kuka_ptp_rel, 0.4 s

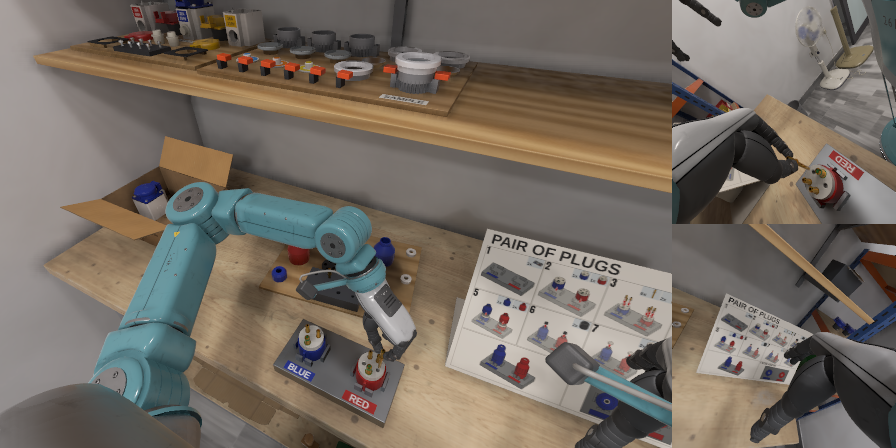R joints 116 21 -51 99 70 -113 66, 491 -75 342, 9 11 -99, 99 6 10, 96, tips 15 -12 123, 21 106 124, 4 106 125. L joints 120 60 -92 120 114 -62 -13, 423 158 151, 0 0 -100, -29 96 0, 0, tips 15 -36 124, 17 -55 125, 7 -44 64. Torso joints 245. Base. Camera 202 -31 668, 42 64 -65, 84 -55 0

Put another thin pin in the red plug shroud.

R: PTP_REL {A1 0.03, A2 -0.06, A3 -0.02, A4 -0.03, A5 -0.01, A6 -0.02, A7 0.03}
L: PTP_REL {A1 -0.09, A2 0.91, A3 -0.06, A4 1.20, A5 -1.13, A6 0.69, A7 0.04}
L: SET_thumb({thumb_x 1.2, thumb_y -0.1, thumb_z -0.1})
L: SET_middle({middle_x 0.1, middle_y -1.0, middle_z -0.8})
